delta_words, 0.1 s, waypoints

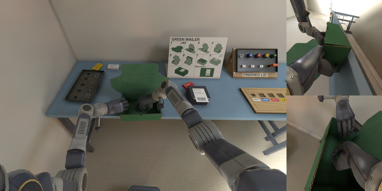R 16 687 471, 0 100 -3, -98 0 17, 10, tips 18 51 114, 21 62 123, 4 92 123, -13 84 122, -27 86 109. L -131 671 488, 19 70 69, -97 24 3, 18, tips 16 -36 122, 22 -69 126, 4 -68 126, -12 -68 121, -27 -66 109. Base. Camera 1503, 0 75 66, 100 0 0

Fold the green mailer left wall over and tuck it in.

R right 8 down 14 near 6 tipnear 1 tipright 3 close 8t499496502i500499500m500480500r500498500 L down 1 away 1 tipaway 0 close 15t503478490i499519494m500510497r500501500l500500500 B500499499
